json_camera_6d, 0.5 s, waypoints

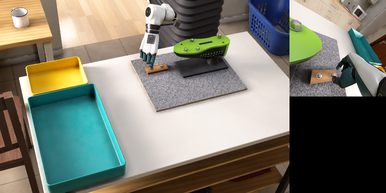R 33 -151 1822, -4 70 71, -17 69 -70, 12, tips 15 28 124, 15 66 125, 6 43 74, -10 40 66, -21 39 60. Base. Camera 2097, 4 -70 -71
{"arm": {"position": [0.033, -0.151, 1.822], "rotation": [0.984, 0.151, -0.095, -0.174, 0.694, -0.699], "gripper": 0.012, "thumb": [0.015, 0.028, 0.124], "index": [0.015, 0.066, 0.125], "middle": [0.006, 0.043, 0.074], "ring": [-0.010, 0.040, 0.066], "little": [-0.021, 0.039, 0.060]}, "base": [0.000, 0.000, 0.000]}

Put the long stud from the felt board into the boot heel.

{"arm": {"position": [0.033, -0.139, 1.838], "rotation": [0.984, 0.151, -0.096, -0.174, 0.694, -0.699], "gripper": 0.012, "thumb": [0.014, 0.027, 0.125], "index": [0.015, 0.067, 0.125], "middle": [0.006, 0.043, 0.074], "ring": [-0.010, 0.040, 0.066], "little": [-0.021, 0.039, 0.060]}, "base": [0.000, 0.000, 0.000]}
